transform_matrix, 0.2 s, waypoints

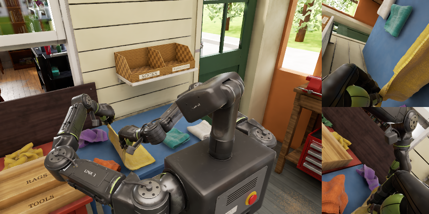R 429 127 950, 42 5 -91, 85 34 41, 0, tips 15 42 125, 21 49 125, 5 50 126, -12 47 122, -28 49 109. L 645 127 957, 45 -3 -89, -2 100 -4, 0, tips 16 -48 124, 20 -61 126, 6 -46 125, -13 -47 122, -28 -49 110. Base. Camera -300 399 1536, 75 -47 -46, -54 -84 -2
right matrix: -0.327 0.849 0.415 0.429 0.940 0.339 0.047 0.127 -0.101 0.406 -0.908 0.950; gripper: 0.000; thumb: 0.015 0.042 0.125; index: 0.021 0.049 0.125; middle: 0.005 0.050 0.126; ring: -0.012 0.047 0.122; little: -0.028 0.049 0.109
left matrix: -0.894 -0.016 0.449 0.645 -0.033 0.999 -0.030 0.127 -0.448 -0.041 -0.893 0.957; gripper: 0.000; thumb: 0.016 -0.048 0.124; index: 0.020 -0.061 0.126; middle: 0.006 -0.046 0.125; ring: -0.013 -0.047 0.122; little: -0.028 -0.049 0.110
base: 0.000 0.000 0.000

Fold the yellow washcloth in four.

right matrix: -0.335 0.844 0.418 0.430 0.938 0.342 0.060 0.139 -0.092 0.412 -0.907 0.940; thumb: 0.019 0.074 0.109; index: 0.019 0.031 0.117; middle: 0.005 0.039 0.120; ring: -0.013 0.047 0.122; little: -0.028 0.050 0.109
left matrix: -0.899 -0.016 0.438 0.644 -0.023 1.000 -0.010 0.138 -0.438 -0.019 -0.899 0.946; thumb: 0.019 -0.076 0.109; index: 0.020 -0.041 0.119; middle: 0.005 -0.038 0.120
